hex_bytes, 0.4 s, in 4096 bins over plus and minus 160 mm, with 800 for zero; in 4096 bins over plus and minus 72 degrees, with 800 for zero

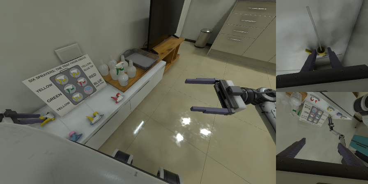R 230 300 259, -99 7 13, -11 16 -98, 128. L -673 585 284, 22 86 46, -81 -10 58, 44. Base. Camera 995, 0 74 67, 100 0 0

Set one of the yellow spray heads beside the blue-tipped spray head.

8008008008008008000007FE7FB888800800800A88800800800
